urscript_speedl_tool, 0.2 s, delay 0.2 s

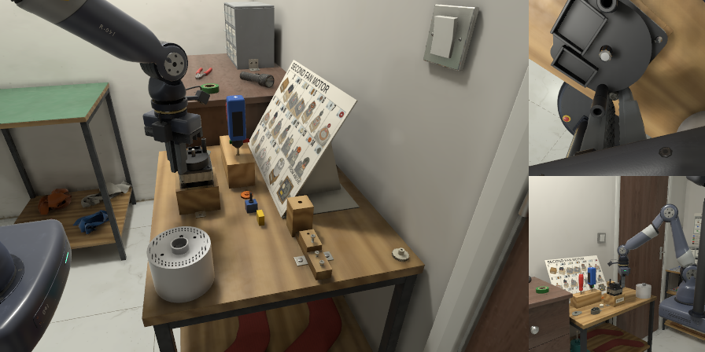R -191 348 650, -1 100 0, 92 1 -39, 8. Base. Camera 468, -1 50 87, 100 1 0

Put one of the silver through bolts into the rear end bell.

speedl(in_tool([0.000, 0.000, -0.002, 0.00, 0.00, 0.00]), a=5)
rq_move(206)
set_base([0.000, 0.000, 0.00])
